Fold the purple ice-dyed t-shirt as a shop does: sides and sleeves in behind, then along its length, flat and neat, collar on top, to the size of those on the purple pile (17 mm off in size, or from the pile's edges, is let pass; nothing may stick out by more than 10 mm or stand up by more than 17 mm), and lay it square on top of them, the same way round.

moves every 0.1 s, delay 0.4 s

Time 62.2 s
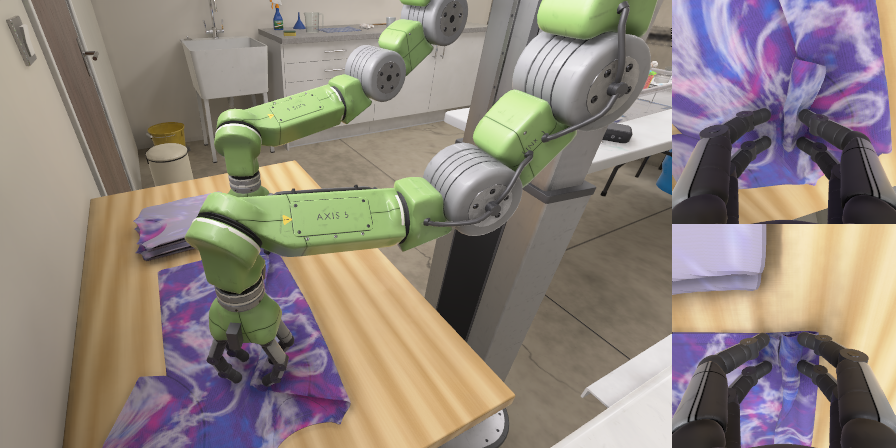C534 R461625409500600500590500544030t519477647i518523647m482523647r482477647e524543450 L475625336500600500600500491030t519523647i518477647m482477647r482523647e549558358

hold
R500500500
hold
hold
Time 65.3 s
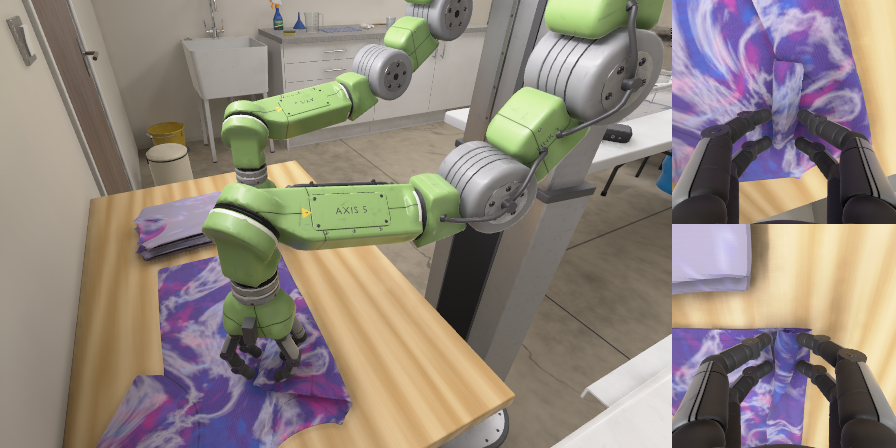C534 R464621411499600500590501544024t519480647i518520647m482521647r482480647e528543452 L480622336500600500600500491025t519520647i518480647m482480647r482520647e555558359

R507500501498499503500t500496502i500504503m500505503r500495503 L507500507500502503500t500504503i500494504m500494503r500507503
R506499501499500502500t500503499i500495498m500496498r500505498 L507499506501502503500t500497499i500504499m500505499r500496499
R506499501499500502500t500498502i500504502m500503502r500496502 L507500506501502503500t500489495i500515493m500516493r500484493
R506500501499500503500 L506499505500502503500t500501500i500497501m500499501r500501501
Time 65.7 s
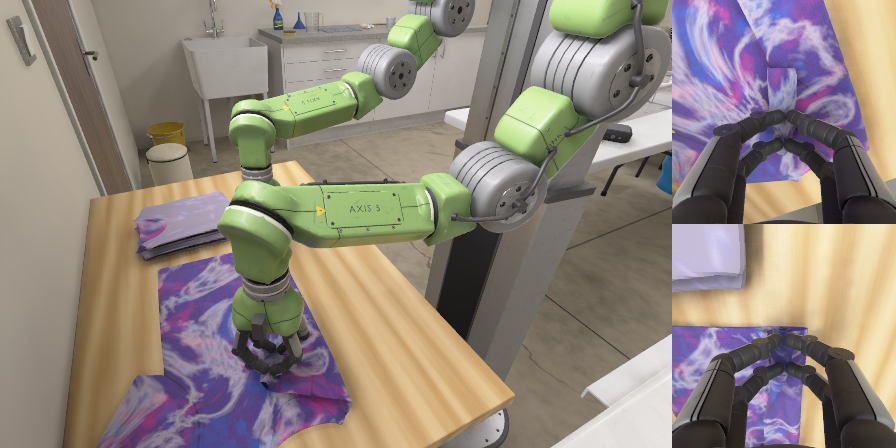C534 R466621411496600499590504544000t519492644i518506644m482507643r482493644e531543454 L482622338496600500599504489000t519508644i518494643m482492644r482507644e559559361

R506500502499500503500m500503502 L506500505500502502500m500495502
R504500502499500502500 L505500504t500503502r500504502
R503501501i500501500 L503502503500501501500
R501503500 L501503501
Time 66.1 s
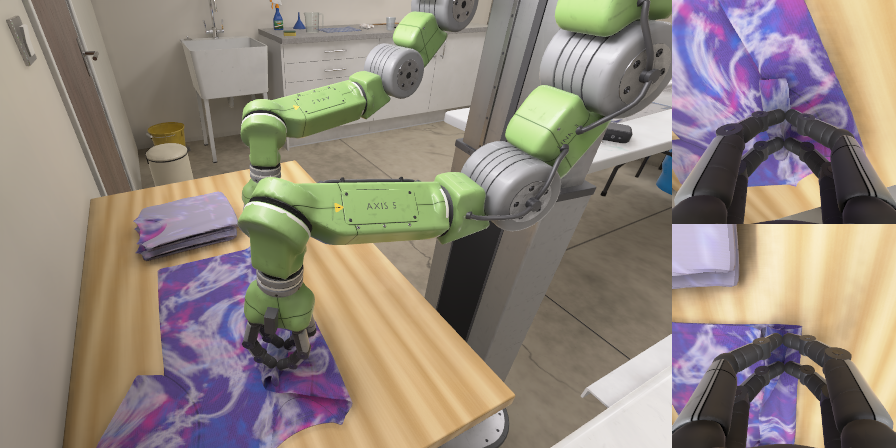C534 R468621412493600496589508544000t519492645i518506645m482507645r482493645e535543457 L485622341492600501599508486000t519507645i518495645m482494644r482506644e564559362

R501504500 L500504500
R500505500 L500505500
R501506500 L501505500
R501506500 L501505501
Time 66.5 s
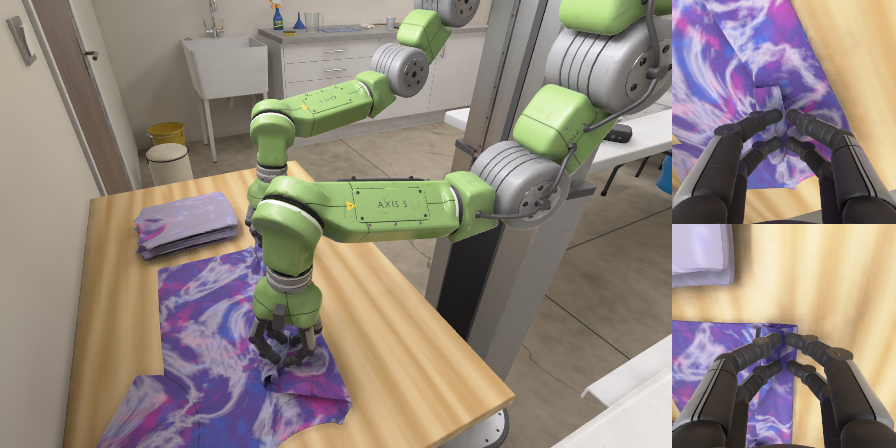C534 R470622412490599495589511544004t519490647i518510647m482510647r482490647e538543458 L486622342490599501598510483004t519510647i518490646m482490646r482510646e567560363

R501504501 L501504501
R501503501 L501504500
hold
R501501500
